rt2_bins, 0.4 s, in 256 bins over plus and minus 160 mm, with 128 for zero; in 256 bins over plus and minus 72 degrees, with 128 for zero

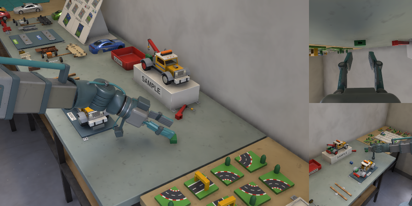R 266 -653 49, -20 -84 -51, 97 -24 2, 45. Base. Camera -474 -401 620, 82 -23 -53, -26 -96 1

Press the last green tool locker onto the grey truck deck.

0 128 128 121 128 129 128 135 128 128 128
